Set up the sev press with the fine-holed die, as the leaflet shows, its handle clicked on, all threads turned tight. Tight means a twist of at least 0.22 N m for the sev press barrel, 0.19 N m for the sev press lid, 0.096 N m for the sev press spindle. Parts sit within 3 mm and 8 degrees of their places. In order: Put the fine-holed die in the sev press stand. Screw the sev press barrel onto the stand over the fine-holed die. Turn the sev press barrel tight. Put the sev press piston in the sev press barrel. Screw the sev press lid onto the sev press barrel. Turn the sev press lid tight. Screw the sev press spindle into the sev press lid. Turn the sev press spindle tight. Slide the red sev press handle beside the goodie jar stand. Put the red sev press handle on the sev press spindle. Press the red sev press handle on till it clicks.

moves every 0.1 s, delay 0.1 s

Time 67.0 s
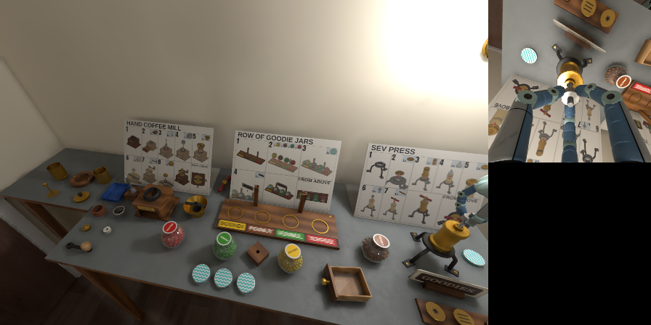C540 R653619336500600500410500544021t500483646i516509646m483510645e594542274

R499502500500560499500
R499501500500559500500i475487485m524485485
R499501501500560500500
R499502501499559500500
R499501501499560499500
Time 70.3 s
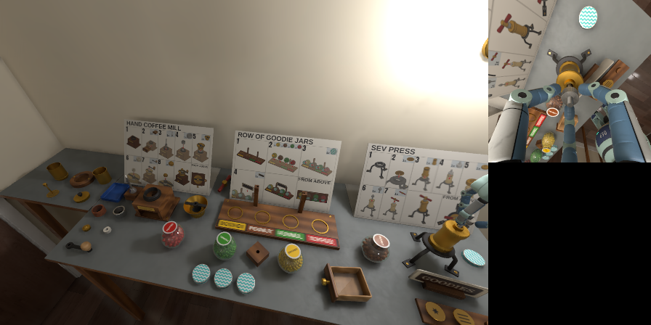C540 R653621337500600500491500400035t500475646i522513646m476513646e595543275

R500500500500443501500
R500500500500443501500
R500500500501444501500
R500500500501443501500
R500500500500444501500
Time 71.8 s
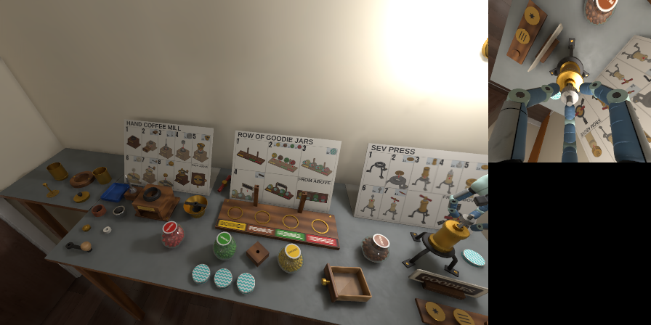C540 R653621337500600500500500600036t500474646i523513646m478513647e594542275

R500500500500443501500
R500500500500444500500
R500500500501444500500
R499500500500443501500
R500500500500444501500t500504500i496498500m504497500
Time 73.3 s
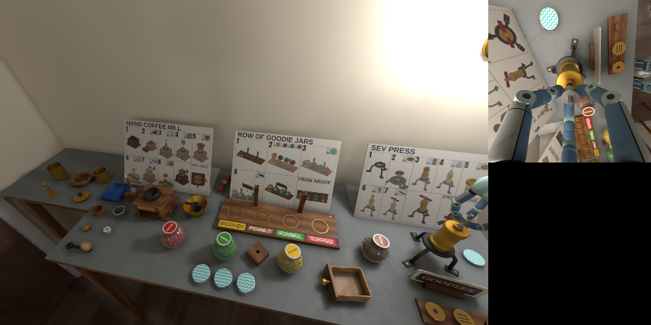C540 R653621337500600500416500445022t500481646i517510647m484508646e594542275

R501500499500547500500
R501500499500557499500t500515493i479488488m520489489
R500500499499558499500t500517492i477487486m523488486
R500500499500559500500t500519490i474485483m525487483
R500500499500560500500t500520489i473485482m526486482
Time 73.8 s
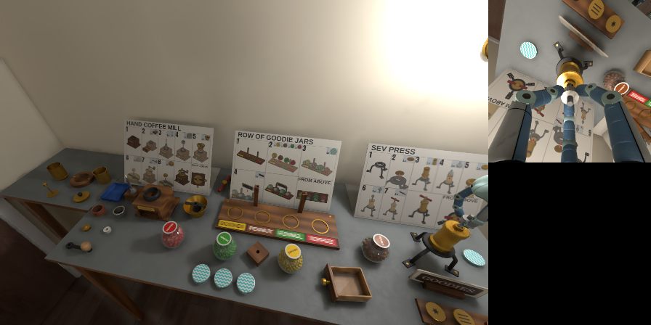C540 R653621337500600500406500533022t500481646i517510647m484508646e594542275

R500500499499559499500m526486483
R499500500499560499500t500520490
R499500500500558499500
R499500500500559500500
R499500500500558500500
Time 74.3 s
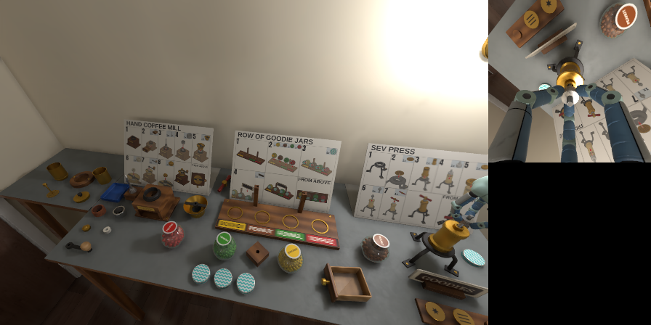C540 R653621337500600500490500599021t500482646i517510646m484508646e594542275

R499500500500559499500
R499500500500560499500
R499500500500560500500
R500500501500559500500
R500500501499559499500
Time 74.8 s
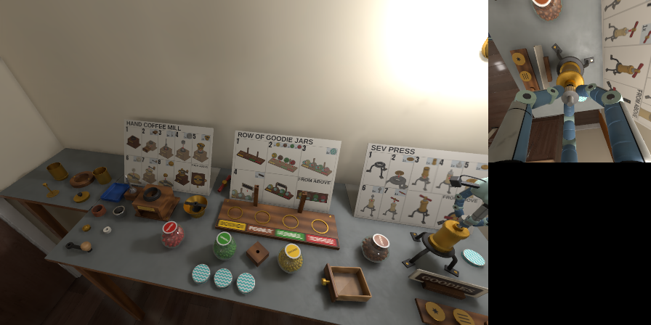C540 R653622336500600500585500553021t500482646i517510646m484508646e594542275

R500500501499559499500
R500500501500560499500
R500500501500559499500
R500500501500558499500
R500500501500558499500i474484483m527487483
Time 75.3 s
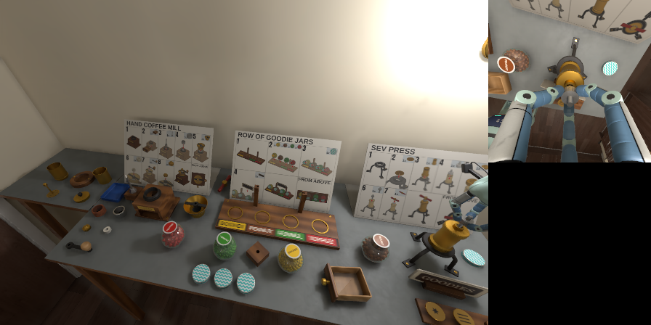C540 R653622337500600499584500446021t500482646i516510646m484508646e595543275

R500500500500559499500
R501500500500559499500
R501500500500559499500
R501500500500560500500
R501500500500555500500
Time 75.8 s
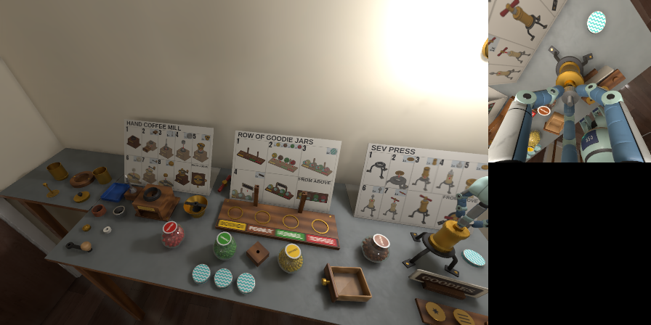C540 R653622337500600500487500401021t500482646i517510646m484509646e595542275

R501500500499533500500
R500499500499512500500
hold
Rt500517491i476486485m524488485
Rt500513494i480489489m520491489
hold
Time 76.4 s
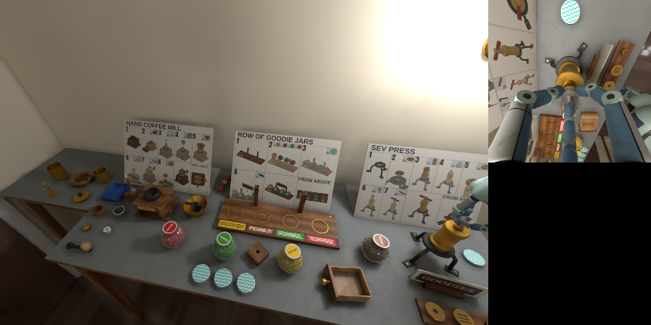C540 R653623337500600500448499414022t500482646i517510647m484509646e595543275

hold
R501499499
hold
Rt500514493i479488488m521490488
Rt500517491i477486485m524489485
Rt500519490i474485483m526487483
R500498499t500510496i486492493m514493493
Rt500499500i500500501m500500501
R500498499500497500500t500498500i502501500m498501500
R500499499500492500500t500496500i503502500m497502500
R500500499500478500500t500494500i505503499m495504499
R500500500500459500500t500494500m495504499
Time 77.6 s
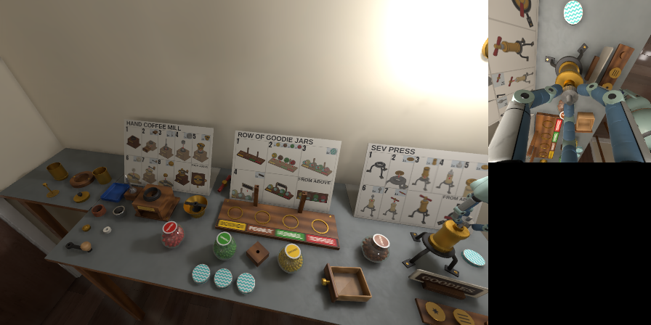C540 R653622337500600500457500410028t500478646i519512647m481510647e595543275

R500500500501448500500t500497500i503501500m497503500
R500501500501445501500i501500500m499501500
R500500500500444501500
R500500500500444501500
R500500500500444500500
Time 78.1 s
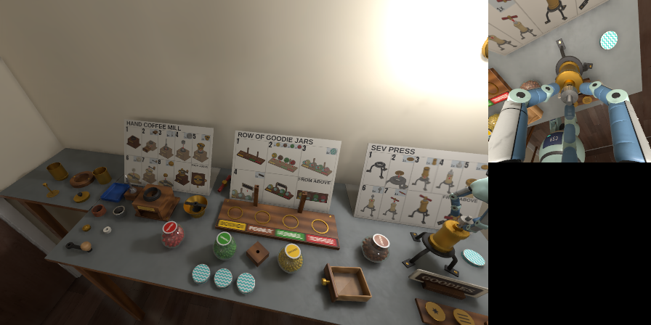C540 R653622337500600500553500415037t500474646i523513647m477513647e595542275

R500500500500444500500
R500500500500443501500
R500500500500444501500
R500500500500443501500
R500500500500444501500
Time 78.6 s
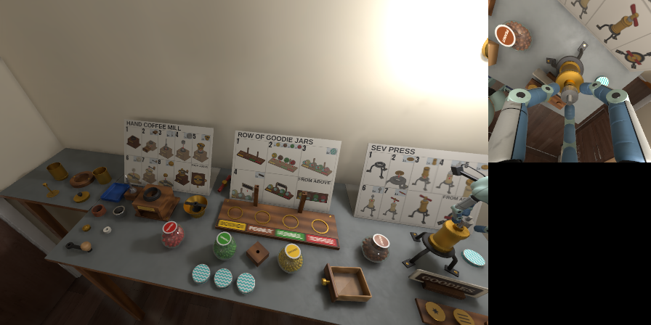C540 R653622336500600500600500506037t500474646i523513647m477513647e594542275

R500501500500443501500
R500500500501444501500
R500500500501444501500
R500500500500443500500
R500500500500443500500
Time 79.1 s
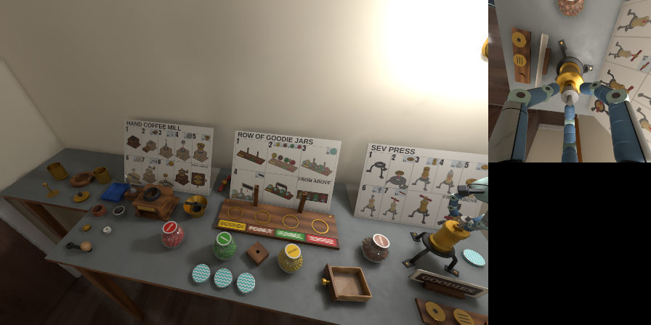C540 R653622336500600500542500591037t500474646i523513647m477513647e595542275

R500500500500444501500
R500500500500444501500
R500500500500444500500
R500500500500443500500
R500500500500444500500
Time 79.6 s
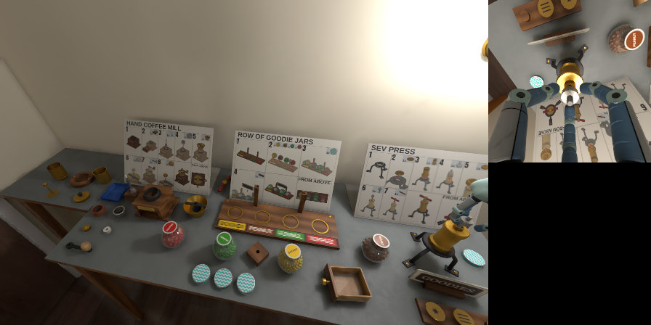C540 R653622336500600500441500581037t500474646i523513647m477513647e595542275

R500500500500444501500
R500500500500443501500
R500500500501444501500t500505500i495497500m504498500
R500500500501443500500
R500500500500451500500t500505500i495497500m504498500
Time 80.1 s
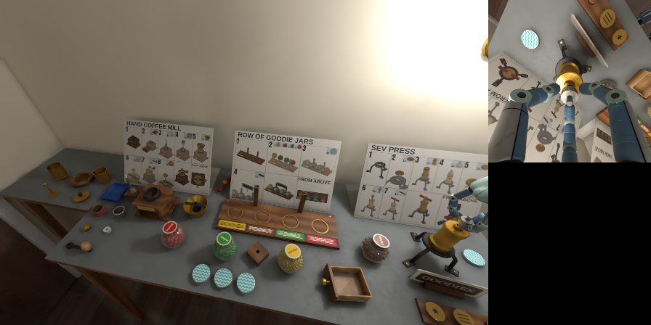C540 R653622336500600500401500487033t500476647i521512647m479512647e595543275

R500500500500465500500t500505500i495497500m504497500
R500500500500480500500t500505500i495497500m504497500
Rt500499500i499499500m502499500
R500500500500499500500t500508496i490494494m511495495
Rt500516492i480488487m520490488
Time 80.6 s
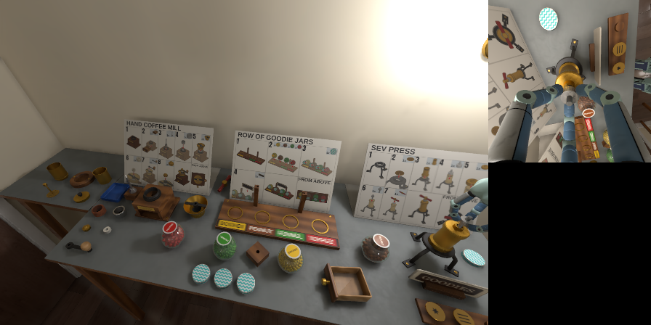C540 R653622336500600500417500444025t500479647i517510648m481510647e594542275

Rt500522488i474484481m527486482
Rt500521489i475485483
R499499500500504500500
R499499500500525500500
R500500501500547500500
